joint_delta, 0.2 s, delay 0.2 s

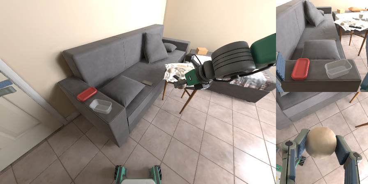R joints 140 41 42 133 70 46 81, 473 -213 335, 56 15 -82, 26 -97 0, 41. L joints 152 34 -50 120 87 -90 28, 410 507 387, 82 -57 -7, -55 -82 19, 116. Torso joints 238. Base. Head 0 44. Camera 123 -1 625, 72 0 -70, 0 -100 0

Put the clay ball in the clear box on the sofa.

R500500499499501499498499 L500500501500500501500500 B524625456
